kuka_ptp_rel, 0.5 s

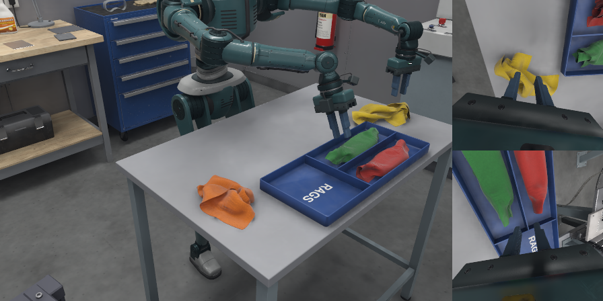R joints 83 19 -93 67 -112 67 -37, 641 -100 120, 39 2 -92, 92 -1 39, 27. L joints 83 36 -88 57 -94 84 4, 602 306 125, 2 -1 -100, -29 -96 0, 30. Torso joints 466. Base. Camera 1201 -1049 665, -65 58 -49, 67 74 -2

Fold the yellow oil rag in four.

L: PTP_REL {A1 -0.16, A2 -0.18, A3 0.04, A4 -0.95, A5 0.23, A6 0.13, A7 0.65}
